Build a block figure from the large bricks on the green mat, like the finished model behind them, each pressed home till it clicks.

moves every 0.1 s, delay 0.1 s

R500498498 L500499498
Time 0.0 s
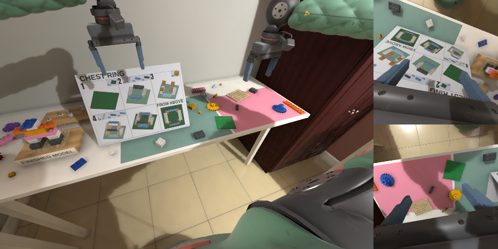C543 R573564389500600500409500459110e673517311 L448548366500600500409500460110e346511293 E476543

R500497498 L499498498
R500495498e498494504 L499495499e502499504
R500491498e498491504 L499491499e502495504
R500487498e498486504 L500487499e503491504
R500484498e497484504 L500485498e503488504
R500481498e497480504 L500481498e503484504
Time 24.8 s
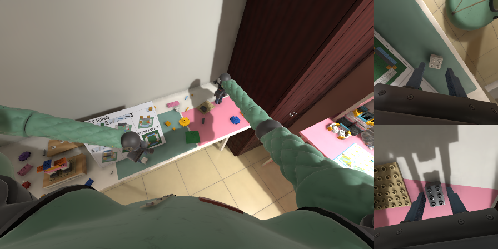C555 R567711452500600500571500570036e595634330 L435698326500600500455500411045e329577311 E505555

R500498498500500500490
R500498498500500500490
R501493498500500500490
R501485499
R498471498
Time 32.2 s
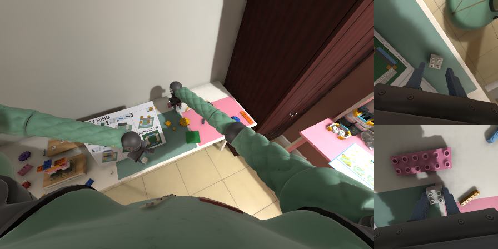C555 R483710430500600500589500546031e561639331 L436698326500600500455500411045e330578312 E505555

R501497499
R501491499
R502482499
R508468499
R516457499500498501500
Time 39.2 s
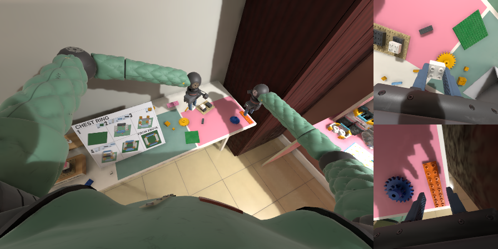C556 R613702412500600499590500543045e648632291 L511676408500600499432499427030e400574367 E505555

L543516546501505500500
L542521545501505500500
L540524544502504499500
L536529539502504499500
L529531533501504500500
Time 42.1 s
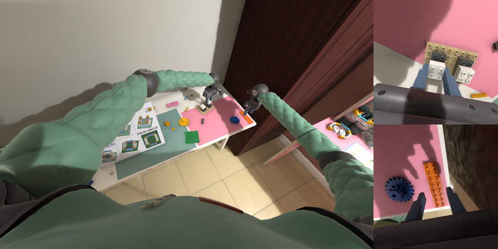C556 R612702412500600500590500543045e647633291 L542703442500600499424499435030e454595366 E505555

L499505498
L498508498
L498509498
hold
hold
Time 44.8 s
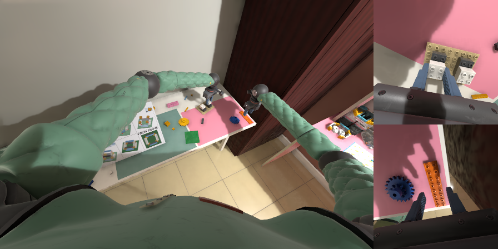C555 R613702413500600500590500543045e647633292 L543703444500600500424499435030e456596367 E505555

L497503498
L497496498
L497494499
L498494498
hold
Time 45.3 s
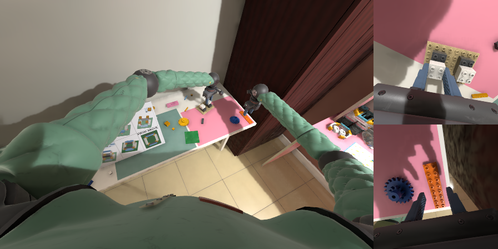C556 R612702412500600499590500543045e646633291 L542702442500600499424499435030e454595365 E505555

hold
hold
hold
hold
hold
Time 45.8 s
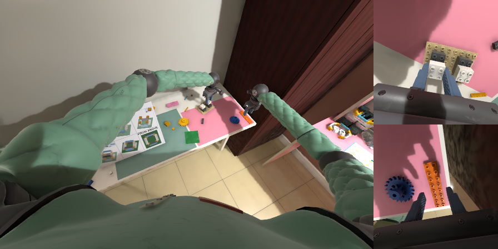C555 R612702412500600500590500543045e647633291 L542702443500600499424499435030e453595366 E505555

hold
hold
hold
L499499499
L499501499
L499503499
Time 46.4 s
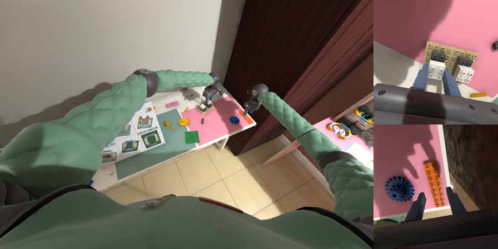C556 R612702412500600500590500543045e647633291 L542702443500600499424499435030e454595366 E505555

L498504499
L498507498
L498511497
L498511497
hold
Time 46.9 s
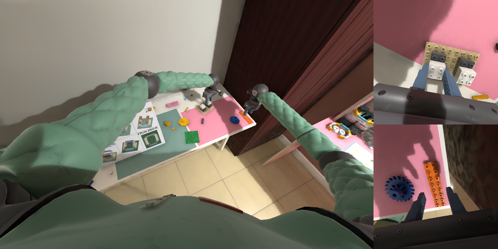C555 R612702413500600500590500543045e647633291 L542704443500600500424500435030e455596366 E505555

hold
L498504498
L498499498500500500515
L498498498
hold
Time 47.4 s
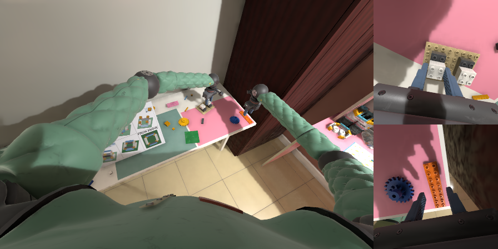C555 R612702413500600499590500543045e646633291 L542704443500600500424500435044e455596366 E505555

hold
L499495498
L499489498
L497482499500499500500
L486471500500494500500
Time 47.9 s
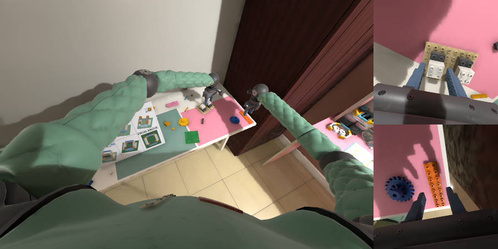C556 R612702412500600500590500543045e647632291 L542702442500600500424500435045e453595366 E505555

L472465500500487500500
L454469501500479500500e461483507
L443479500500472500500e455488503
L436487500500468500500e453494500
L435493500500468500500e455498496
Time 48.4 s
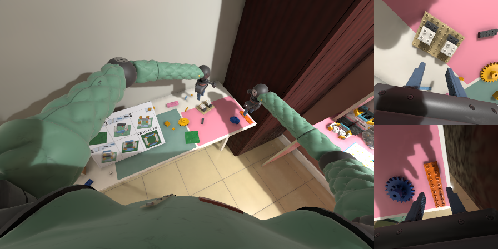C556 R612702412500600500590500543045e647632291 L523689443500600500450500413045e432585370 E505555

L434498501500468500500e457501494
L436501501500469500500e461503492
L437505500499469500500e464506490
L436508501499468500500e467508489
L440514500500470500500e472511489
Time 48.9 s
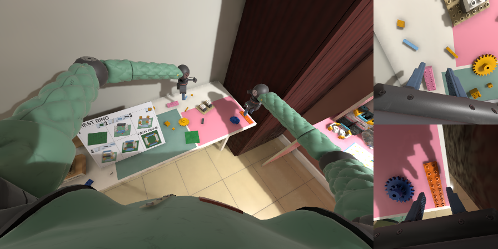C556 R613702412500600500590500543045e648632291 L487690444500600500511500401045e401582365 E505555

L448518500500475500500
L465518499500483500500
L484514500500492500500
L495508499
hold
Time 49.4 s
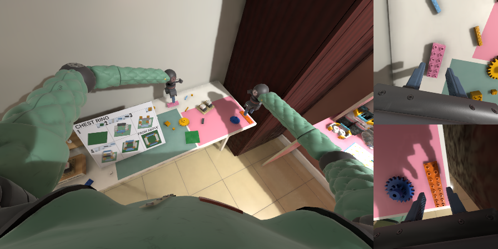C556 R614701412500600500590500543045e648632291 L472698444500600499537500407045e393585361 E505555

L499498499501500500500
hold
hold
hold
hold
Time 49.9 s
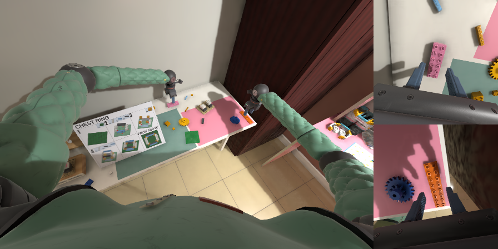C556 R613701412500600500590500543045e648632291 L471698444500600500537500407045e392586361 E505555

L499499499
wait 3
L499507499
L499516499
L500523498
L499523499
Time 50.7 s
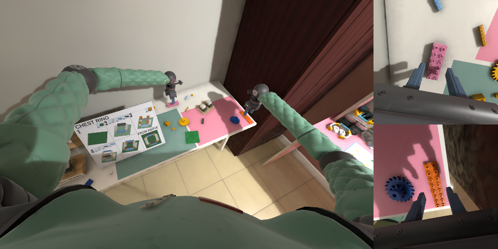C555 R613701412500600500590500543045e648632291 L471702444500600500537500407045e394588361 E505555

L499518499
L499510499500500500460
L499503499500500500460
L499500498500500500461
hold
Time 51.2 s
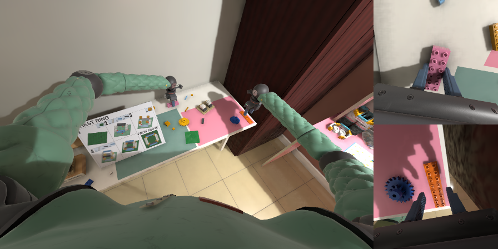C556 R613702412500600500590500543045e648632290 L471710444500600500537500407030e397593360 E505555

L499498499
L499492499
L501483499
L507468498500499500500
L516458497500497500500
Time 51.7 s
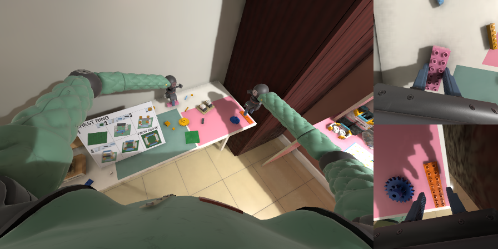C556 R613702412500600499590500543045e648632290 L471707444500600500537500407030e396591360 E505555

L531457496500495500500
L545463495500494500500
L555473493500493500500e541495514
L560482493500492500500e548499513
L561490493500491500500
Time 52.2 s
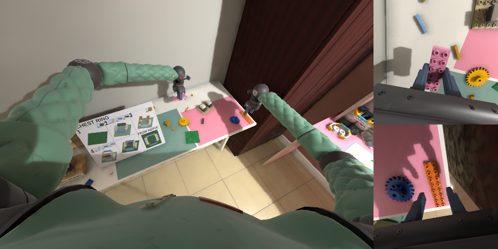C555 R613702412500600500590500543045e648632291 L489689442500600500545500411030e401583365 E505555

L562495492500491499500
L560500492500491499500
L560503492500491500500
L553508493501492500500
L548511494501493500500
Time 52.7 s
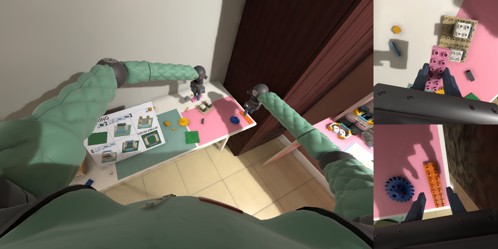C556 R613702412500600500590500543045e647633291 L521688439500600499559499419030e425585369 E505555

L533512495
L518510497500498500500
L504505499
L500501499501499499500
hold
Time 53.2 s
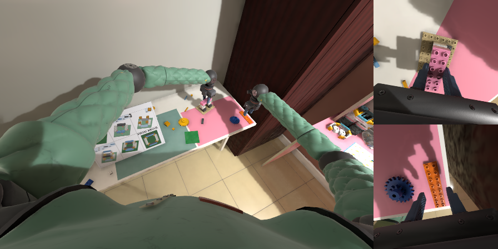C556 R612702412500600500590500543045e647633291 L536694437499600499565500424030e440590368 E505555

L499498499500500500500
hold
hold
hold
hold
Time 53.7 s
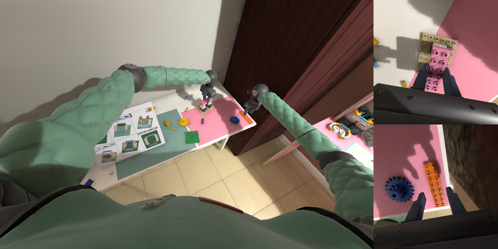C556 R613702412500600500590500543045e647633291 L537694437500600500565500424030e440590368 E505555

L497498498
L497497498
hold
hold
hold
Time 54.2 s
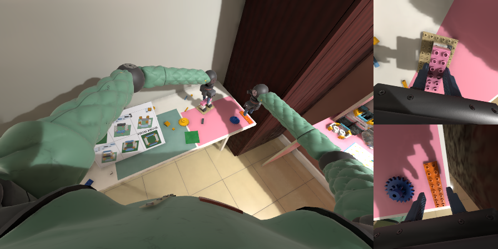C556 R613702412500600500590500543045e647633291 L536694437500600500565500424030e440590368 E505555

hold
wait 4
L499502499
L499505500
L499507499
L499506499
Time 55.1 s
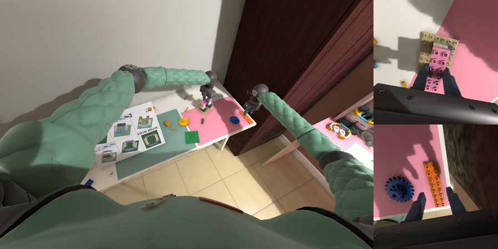C556 R613702412500600500590500543045e647633291 L536696437500600500565500424030e440591368 E505555

L499506499
L499505499
L499506498
L498510497
L498514497
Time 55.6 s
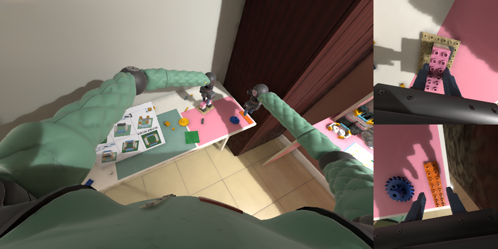C555 R613702413500600500590500543045e647633291 L536698438500600499565500424030e442593368 E505555

L498517497
hold
L498518497
hold
hold
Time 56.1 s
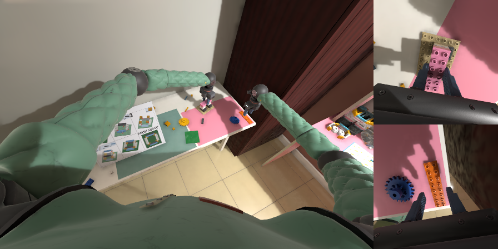C555 R613702414500600500590500543045e647633293 L537699439500600500565500424030e443594369 E505555

L498506497
L499496498
L499494498
L499493498
hold
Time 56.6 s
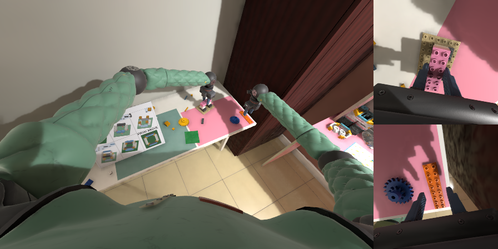C556 R612702412500600499590500543045e646633291 L536698437500600499565500424030e441592367 E505555

hold
hold
L499499499
hold
hold
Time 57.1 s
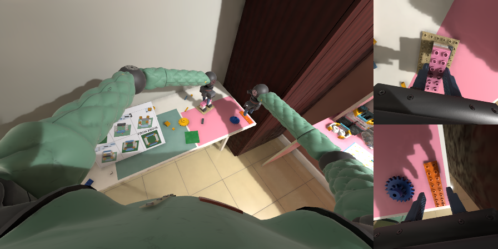C555 R613702412500600500590500543045e647633291 L536697437500600500565500424030e441592368 E505555

L500499499
hold
hold
hold
L499499499
hold
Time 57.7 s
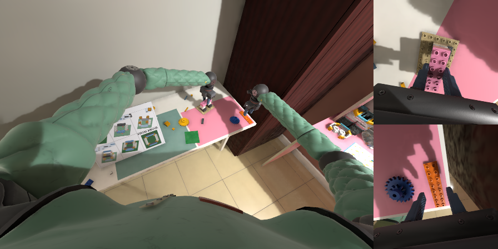C556 R612702412500600500590500543045e647633291 L537697437500600500565500424030e441592368 E505555

hold
hold
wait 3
L499500499
L499501499
L499503499
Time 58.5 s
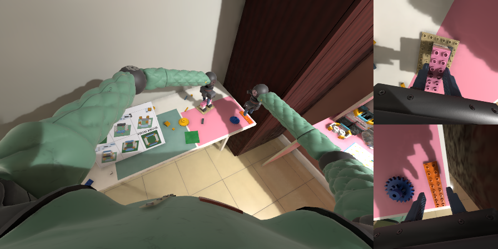C556 R613702412500600500590500543045e647633291 L537697437500600500565500424030e441592368 E505555

L499504499
L499506498
L498509498
L498512498
L498515497
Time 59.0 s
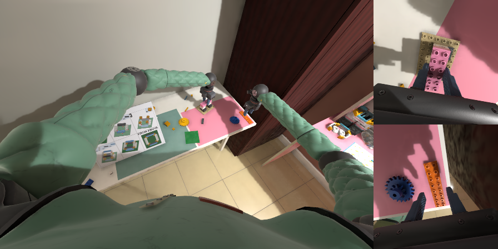C555 R613702413500600500590500543045e647633291 L537699438500600500565500424030e442593368 E505555

L498513497
hold
hold
L498506498
L498501499500500500515
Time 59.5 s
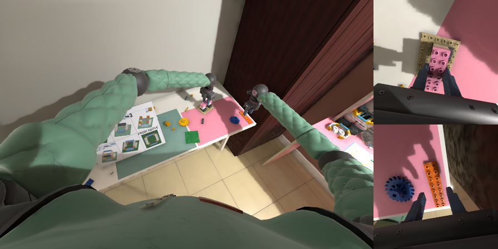C555 R613702413500600500590500543045e647633293 L537699439500600500565500424030e443594368 E505555

L498499499
hold
hold
L499494498
L499488498
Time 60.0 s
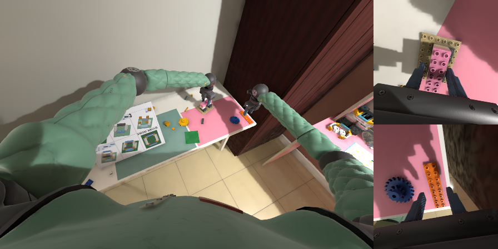C556 R612702412500600500590500543045e647632290 L536699437500600500565500424045e441593367 E505555

L496481498
L480477497500498500500
L460477497500496500500
L442482496499495500500e454488501
L434487495499494500500
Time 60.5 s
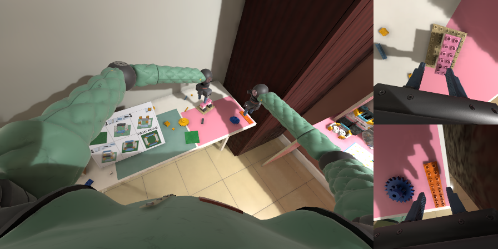C556 R612702412500600500590500543045e647633291 L526690437500600501568501426045e431588369 E505555

L431493494500493500500
L431495494500493500500
L432498494499493500500
L432499494499493500500
L431501494500493500500
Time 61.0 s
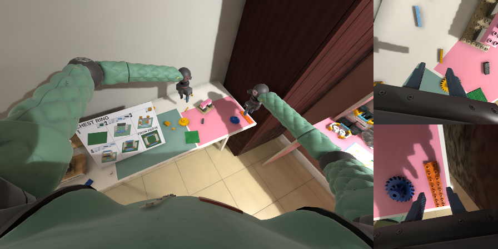C556 R613701412500600500590500543045e648632291 L492687434500600500576500435045e400582365 E505555

L431502494500494500500
L431503494500493500500e460497482
L433504494500493500500
L433506494500494500500
L433509494499494500500
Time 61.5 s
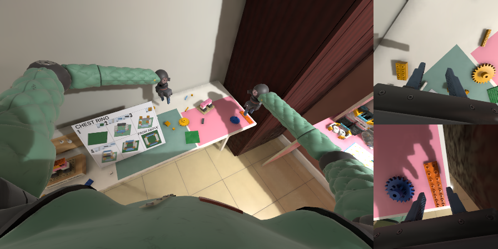C555 R613701412500600500590500543045e648632291 L457690432500600500583500445045e375579354 E505555

L437512495499494500500
L446514496500494500500
L462515496
L478513497500498501500
L493507499
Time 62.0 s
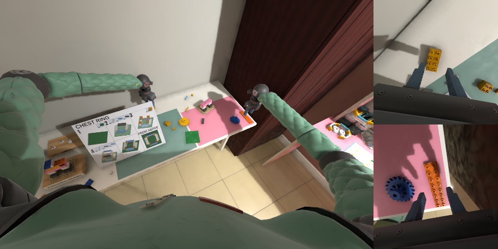C555 R614701413500600500590500543045e649632291 L430697430501600500588499452045e359581343 E505555

hold
hold
hold
hold
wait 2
L501498499
